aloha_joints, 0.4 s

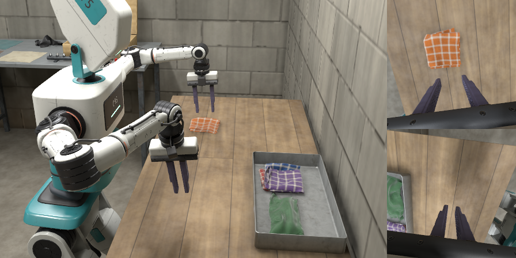R joints 109 60 -95 124 104 -82 -28, 389 -190 168, 10 20 -98, -99 -2 -11, 20. L joints 113 92 -105 96 90 -93 -84, 383 546 123, 9 0 -100, 100 2 9, 57. Torso joints 333. Base. Camera 571 -1337 876, -12 91 -41, 99 13 0
[1.974, 1.597, -1.829, 1.678, 1.573, -1.626, -1.464, 0.44, 1.907, 1.049, -1.660, 2.157, 1.817, -1.423, -0.494, 0.15, 0.333, 0.000, 0.000, 0.000]

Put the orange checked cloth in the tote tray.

[1.956, 1.708, -1.858, 1.577, 1.525, -1.603, -1.673, 0.44, 1.953, 1.291, -1.624, 2.299, 1.880, -1.556, -0.573, 0.15, 0.330, 0.000, 0.000, 0.000]
